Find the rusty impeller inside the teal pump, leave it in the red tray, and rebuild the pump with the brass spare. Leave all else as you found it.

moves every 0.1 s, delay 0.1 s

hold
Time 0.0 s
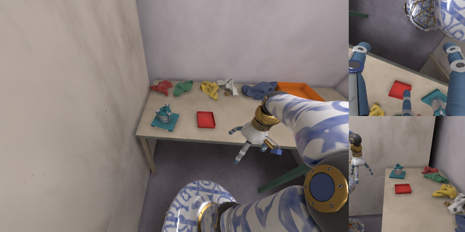C547 R572625318499600500401499517142t500418647i571541647m429541647e538531251

R500499500
hold
Re499506498
Re499510496
Re499513495
Re498513495
Re498515495
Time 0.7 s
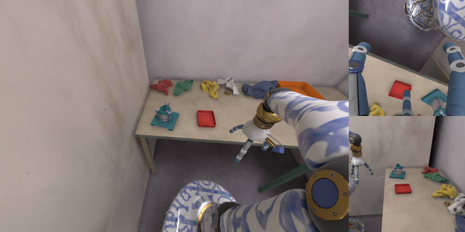C547 R572621318499600500401500517142t500418647i571541647m429541647e538532249

R500499500e498517495
Re498520495
Re498521495
Re499521496
Re499521497
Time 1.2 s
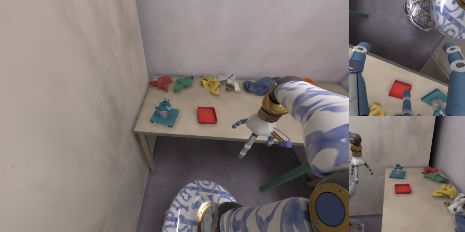C547 R572611318500600500401500517142t500418647i571541647m429541647e537532247

Re499521497
Re499521497
Re499521498
Re499521499
Re500521499
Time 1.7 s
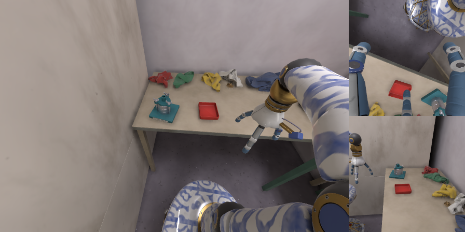C547 R572600318500600500401500517142t500418647i571541647m429541647e536533245

R500500500e500521500
Re500521500
R500501500e500518501
Re500514501
Re501511501
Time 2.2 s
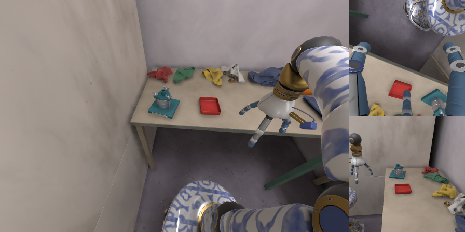C547 R572590318499600500401500517142t500418647i571541647m429541647e536532245

hold
Re500506501
hold
hold
hold
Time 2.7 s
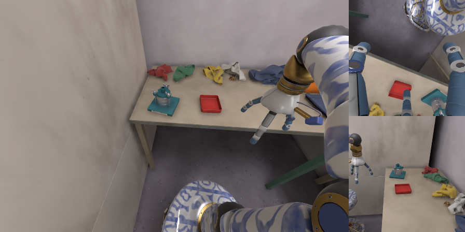C547 R572586318499600500401499517142t500418647i571541647m429541647e536531246

hold
hold
B503498502
B509495506
B517492511
B524489515
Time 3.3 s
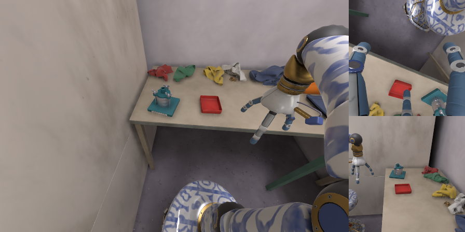C547 R572587318499600500401499517142t500418647i571541647m429541647e536531246

B530486518
B535483522
B540481525
B544479528
B548477530
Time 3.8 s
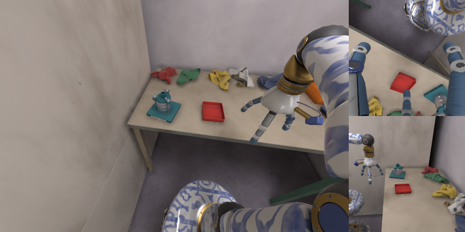C547 R572587318499600500401500517142t500418647i571541647m429541647e536531246

B550476532
B552476532
B553476533
B552476532
B550476532
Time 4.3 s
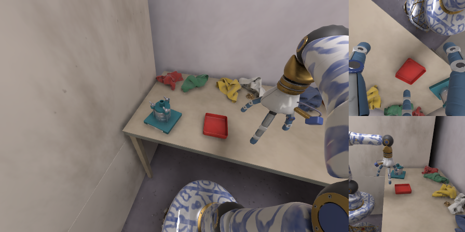C547 R572587318499600500401499517142t500418647i571541647m429541647e536531246

B548477530
B545479528
B541481526
B536483523
B530485519
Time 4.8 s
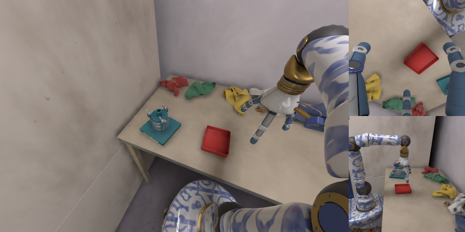C547 R572587318499600500401499517142t500418647i571541647m429541647e536531246

B524488515
B518491511
B511495507
hold
hold
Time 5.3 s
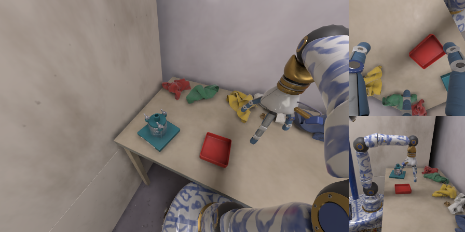C547 R572587318499600499401499517142t500418647i571541647m429541647e536531246

hold
hold
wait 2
Rt500508503i497498502m503498502
Rt500537510i482492507m517490507
Rt500569507i462482510m536479510
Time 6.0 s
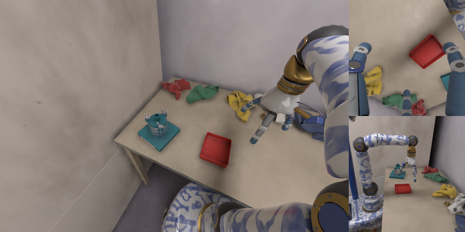C547 R572587318499600500401499517134t500430651i567539649m433538649e536531246

Rt500590489i451476507m546472507
Rt500578476i456478502m542475502
Rt500545479i473486499m526485499
Ri493497499m506497500
Rt500505496i499499499m502499499
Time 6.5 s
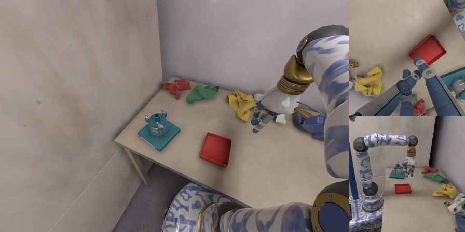C547 R572587318499600500401499517030t500528635i515514656m482510656e536531246

Rt500496503i493494491m505497492
Rt500482510i496494474m507496474
Rt500473513i499495459m501500458
Rt500478508i508502463m495504462
Rt500481508m495505476
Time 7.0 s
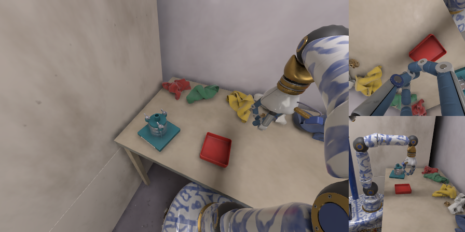C547 R572587318499600500401499517012t500511642i514506620m486506619e536531246

Ri503504492m498503490
Rt500496501i502501497m498501497
hold
R494500501
R486501504
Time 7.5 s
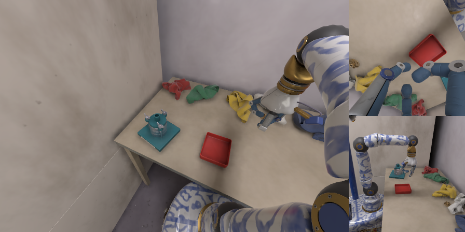C547 R571587318499600500401499517009t500500646i516509609m484509609e536531245

R472502507501499499500
R459503511501498500500
R449504513500498500500
R444505515500498500500
R441505515500497501500
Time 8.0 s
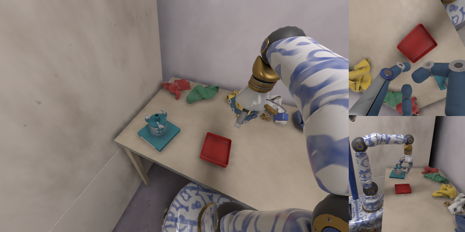C547 R549589324501600500401501514009t500500646i516509609m484509608e535532244

R440505515500496501500
R440505516500496501500
R440505516500497501500
R440505515500497501500
R440505515501497501500
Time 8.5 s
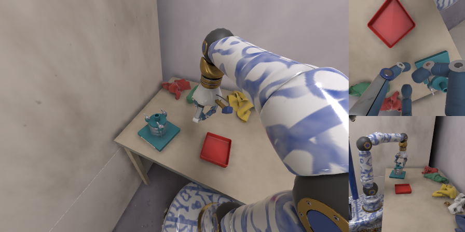C547 R518591333501600499400501508009t500500646i516509609m484509608e535531254

R440505516501496502500
R440505516500497502500
R442505516500497501500
R446505514
R457504511501498501500
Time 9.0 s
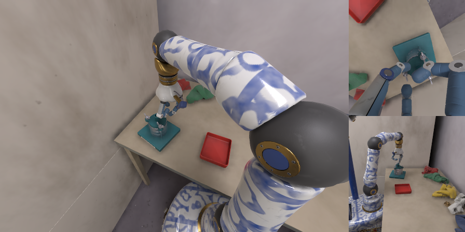C547 R487594341501600500400501502009t500500646i516509609m484509608e531534273

R470503508
R483501505
R493500503500500501500
hold
hold
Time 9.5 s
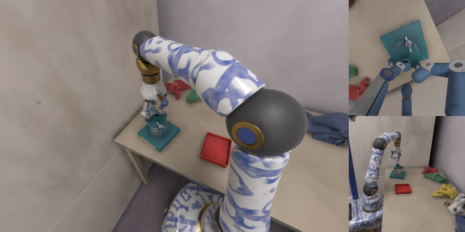C547 R479595343500600500400500501009t500500646i516509609m484509608e529536279

R501501500
R504506498
R507512495
R509519494
R509523495
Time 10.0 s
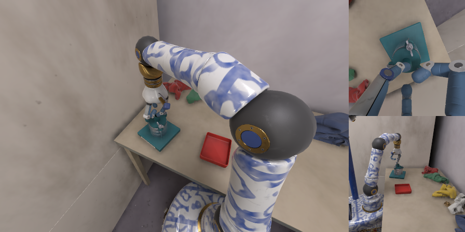C547 R481599342500600500400500501009t500500646i516509609m484509608e530535276

R506522497
R501516498
R496509499
R493503500
R490499498
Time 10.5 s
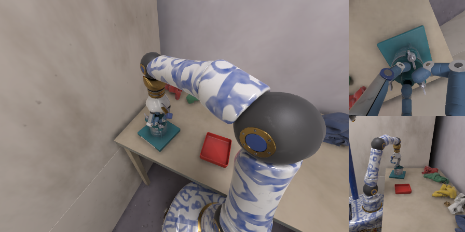C547 R481607341500600500400500501009t500500646i516509609m484509608e530535276

R488499494
R489500488
R492500482
R501500479
R510499479t500502499
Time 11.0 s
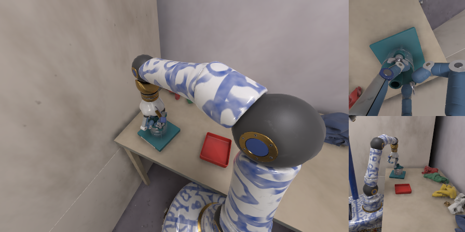C547 R477607334500600500400500501009t500499647i516509609m484509608e530534272

R519499486
R523501494
R522501510t500496503
R515501520t500495503
R503500523t500495503
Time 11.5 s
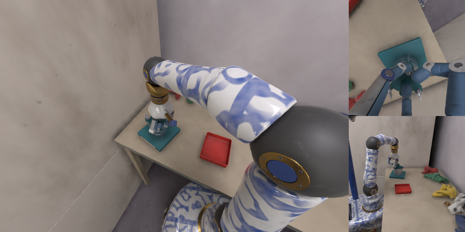C547 R486607335500600500400500501010t500502646i516509609m484509608e532533268

R492500522
R481500514t500498501
R476500503t500501500
R478499490t500503499
R485499482t500504498
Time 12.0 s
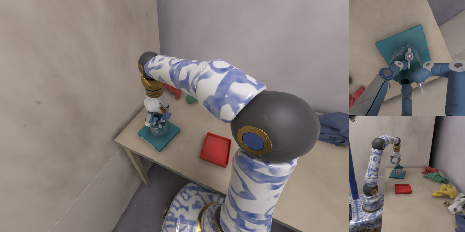C547 R478606339500600500400500501012t500495650i516509609m484509608e529535276

R496500477
R508500477t500505497
R518499483t500504498
R523500491t500501499
R523501506t500497501
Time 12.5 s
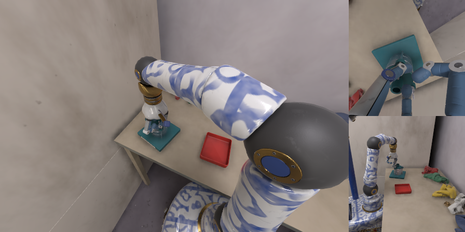C547 R482606331500600500400500501012t500505644i516509609m484509608e531533267

R518501517t500496502
R506501523t500494503
R495500523t500495503
R483500517t500497502
R477500506
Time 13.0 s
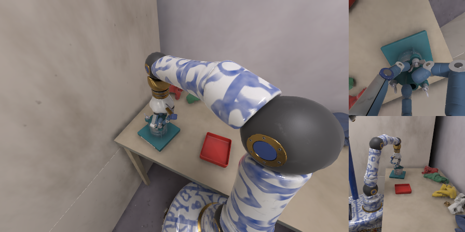C547 R483606340500600500400500501011t500497648i516509609m484509608e530534275

R478500493
R483500484t500503498
R493499478t500504498
R504499476t500505498
R515499481t500504498
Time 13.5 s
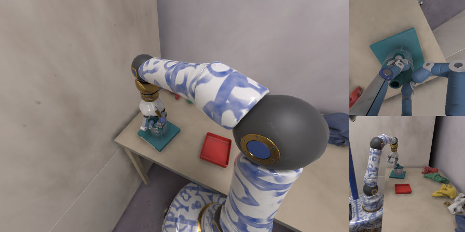C547 R477606334500600501400500501009t500500647i516509609m484509608e530534271

R522501488
R524501503
R521501515t500495502
R509500523t500495503
R497500524t500495503
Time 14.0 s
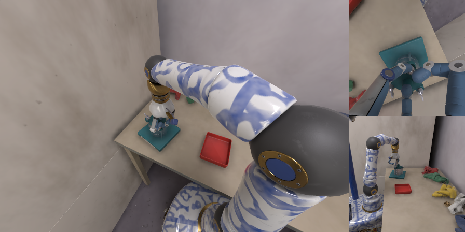C547 R486606336500600500400500501010t500501646i516509609m484509608e532533269

R485500519
R478500509
R477499496
R481499485t500503498
R491500478t500504498
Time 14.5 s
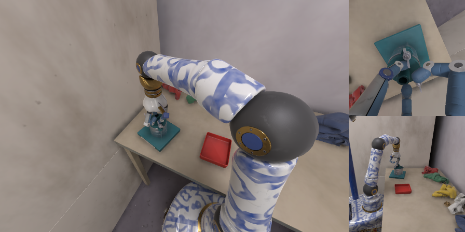C547 R477606338500600500400500501012t500496649i516509609m484509608e529535276

R502500476t500505497
R513499480t500504498
R521500486t500503499
R524501499
R522501513t500496503
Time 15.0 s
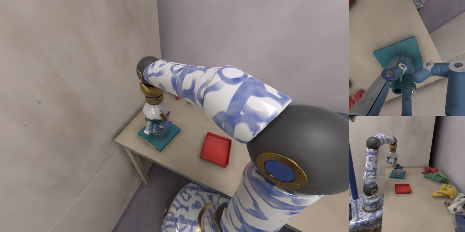C547 R483605332500600500400500501013t500505644i516509609m484509608e531532266

R512501521
R501500524t500495502
R488499520t500495502
R479500512
R476500499
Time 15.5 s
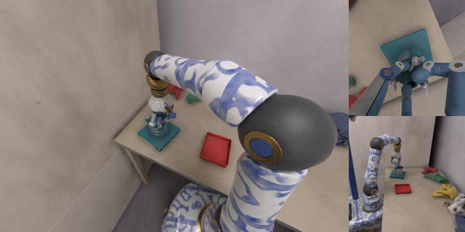C547 R482606341500600500400500501012t500496648i516509609m484509608e530535276

R479500489t500502499
R488499480t500504498
R499499477
R510499481t500502499
R515500488
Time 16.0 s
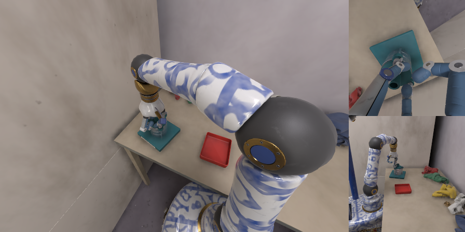C547 R478605332500600501400500501010t500501646i516509609m484509608e530533270

R515501495
R512500500
R507500501
hold
hold
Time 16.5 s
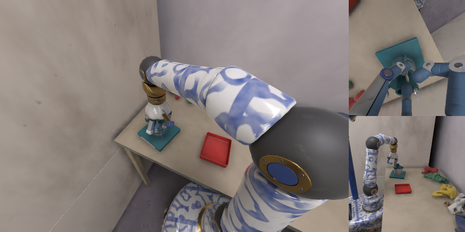C547 R483606331500600500400500501009t500500646i516509609m484509608e531532266

hold
R500491500
R500482502500499500500
R500480508500493500500
R500484516500486500500
R500490527500473500500
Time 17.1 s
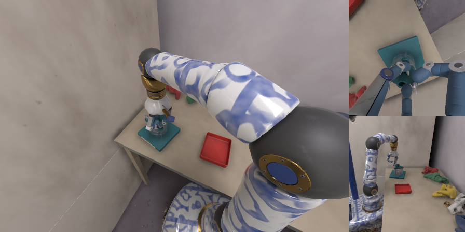C547 R483599333500600500400500494009t500500646i516509609m484509608e531533269

R499494536500462500500
R499498540500457499500
R499500539501457499500
R499501533501467500500
R500502524501479500500
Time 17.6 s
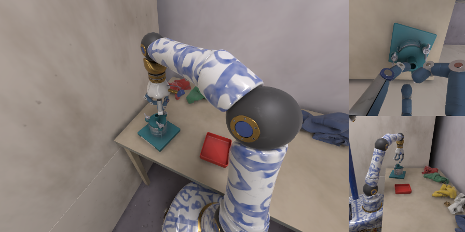C547 R483597352500600500426500432009t500500646i516509609m484509608e529539287

R500502513501490500500
hold
hold
hold
hold
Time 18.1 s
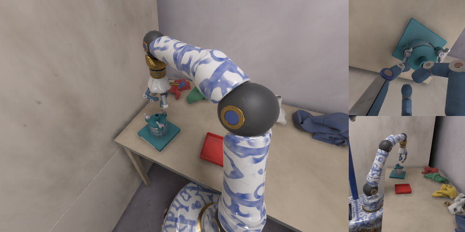C547 R483598357500600500436500423009t500500646i516509609m484509608e529540290

R503503504
R506507508
R507514510
R507518509
R505517505
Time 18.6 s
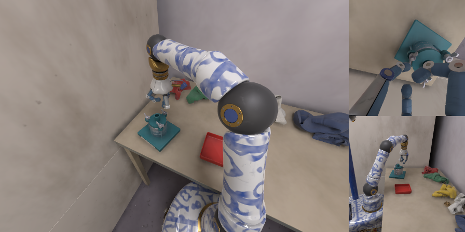C547 R485603361500600500436500423009t500500646i516509609m484509608e530541292

R501514502
R496508500
R492502500
R489499497
R488499494
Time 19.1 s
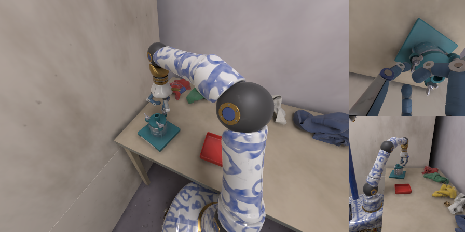C547 R483607361500600500436500424009t500500647i516509609m484509608e529542293

R489500488
R492500482t500502499
R502499479t500503499
R511499480
R519499488t500504498
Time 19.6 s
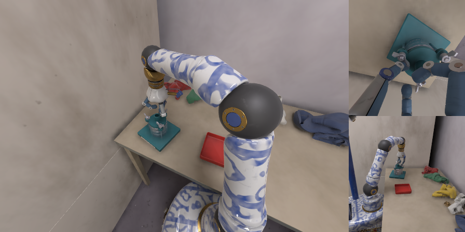C547 R482607352500600501436501423010t500499647i516509609m484509608e530538286

R524500498499500500500
R523500509
R517501519
R503501524t500496502
R492501523t500495503
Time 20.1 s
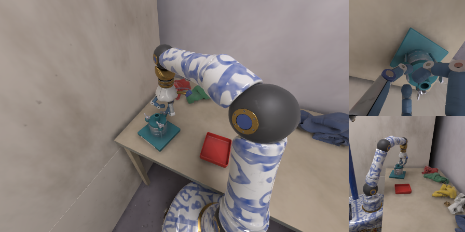C547 R489606357500600500436500423012t500505644i516509609m484509608e532539288

R482501515t500494503
R476500505t500495503
R478500492t500497501
R485499482
R497499476t500502499
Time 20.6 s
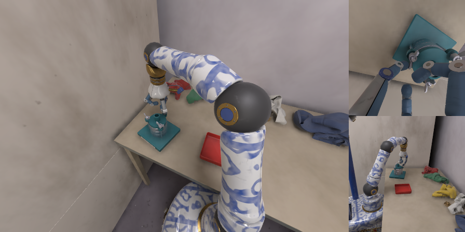C547 R480606357500600500436500423013t500495649i516509609m484509608e528541291

R508500478
R518500485t500504498
R523499495t500505498
R524500507t500504498
R520501516t500501500
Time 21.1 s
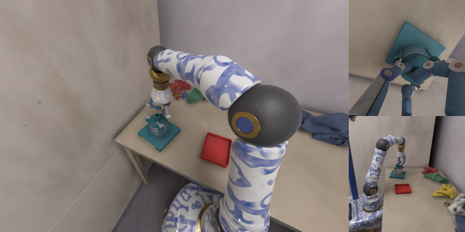C547 R488606352500600500436500423012t500504645i516509609m484509608e532537284

R507501524t500497502
R495501524t500496503
R484501517t500495503
R477500507t500496502
R477499495t500498501
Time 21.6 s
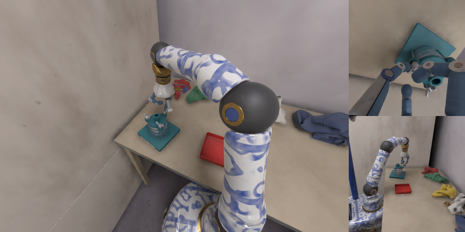C547 R484606361500600500436500423010t500498648i516509609m484509608e529542293

R483499485t500500499
R494499478
R505499477t500503498
R516499483t500505498
R523500492t500505498
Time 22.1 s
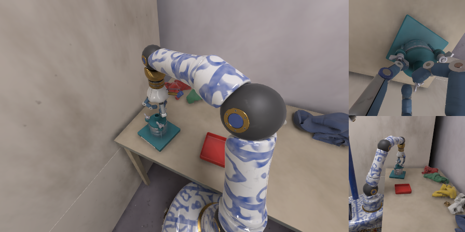C547 R483606352500600501436500423011t500498648i516509609m484509608e530538285

R524500504t500504498
R521501514
R510501523
R498501525t500495503
R486500519t500494503
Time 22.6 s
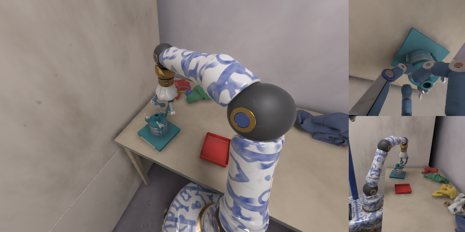C547 R489606359500600500436500423012t500504645i516509609m484509608e531540289

R478500510t500495503
R477500497t500497502
R481500487
R491499479t500502499
R502499477
